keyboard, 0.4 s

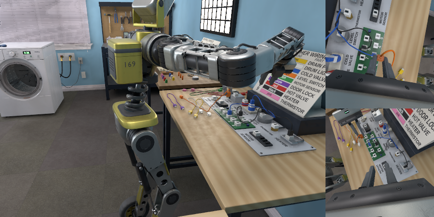R 407 241 855, 4 81 58, 100 0 -6, 28. L 334 368 1093, 6 90 -43, -98 -3 -19, 17. Base. Camera 515, 0 39 92, 100 0 0

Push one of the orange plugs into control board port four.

L> d20 f69 s41 k12 l4 x17
